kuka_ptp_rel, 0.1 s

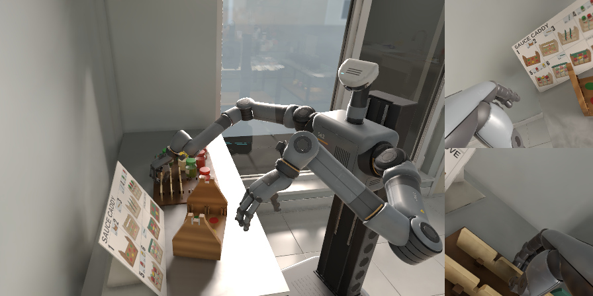R joints 60 76 -77 82 63 -41 51, 689 -450 48, 0 0 -100, 97 -25 1, 11, tips 17 33 123, 25 60 124, 6 61 124, -13 40 67. L joints 53 61 -26 123 59 -99 55, 568 188 288, 0 0 -100, -100 0 0, 96, tips 17 13 122, 29 -106 123, 6 -107 125, -18 -107 121. Torso joints 591. Camera 947 724 811, -39 -80 -45, -90 43 2

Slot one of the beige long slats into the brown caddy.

R: GRIP(4.4)
R: SET_thumb({thumb_x 0.1, thumb_y 1.7, thumb_z 0.0})
R: SET_index({index_x -0.3, index_y -2.8, index_z 0.1})
R: SET_middle({middle_x 0.0, middle_y -2.1, middle_z 0.0})
